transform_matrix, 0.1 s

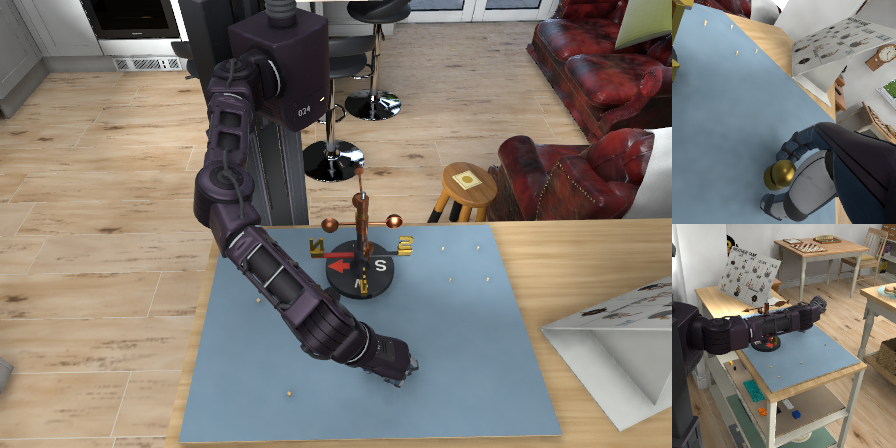R 603 -364 24, 0 0 -100, 76 65 0, 38, tips 13 13 104, 20 64 105, 5 64 105, -8 34 55, -18 33 50. Base. Camera 732 -639 721, -43 51 -74, 77 64 -1
matrix: -0.653 0.758 -0.005 0.603 0.758 0.653 -0.001 -0.364 0.002 -0.004 -1.000 0.024; gripper: 0.038; thumb: 0.013 0.013 0.104; index: 0.020 0.064 0.105; middle: 0.005 0.064 0.105; ring: -0.008 0.034 0.055; little: -0.018 0.033 0.050
base: 0.000 0.000 0.000

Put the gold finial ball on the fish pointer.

matrix: -0.652 0.758 -0.004 0.603 0.758 0.652 -0.002 -0.364 0.001 -0.005 -1.000 0.024; gripper: 0.033; thumb: 0.013 0.018 0.104; index: 0.020 0.059 0.105; middle: 0.005 0.059 0.105
